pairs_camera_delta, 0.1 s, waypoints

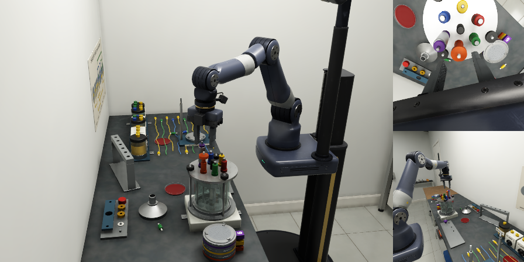R 27 38 1302, -1 92 39, 86 21 -47, 47. Base. Camera 1713, 0 -92 -39

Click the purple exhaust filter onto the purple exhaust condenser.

position x=+9 y=-17 z=+12 rotation rx=+0.2 ry=-1.2 rz=-0.6 | base forward=+0 left=-1 turn_left=+0.0
